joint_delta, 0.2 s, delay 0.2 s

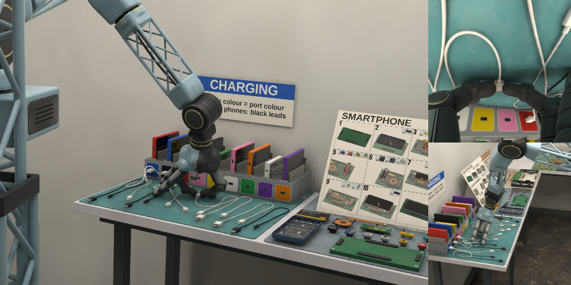R joints 1 70 -42 104 -74 -48 -18, 694 -331 8, 39 5 -92, 6 100 8, 8, tips 0 -18 158, 30 117 163, 0 14 161, -30 112 168. Torso joints 644. Camera -939 -542 495, 97 10 -20, 12 -99 5

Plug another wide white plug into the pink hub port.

R494489498518536506470492t500508495i500493505m500487493r500491505
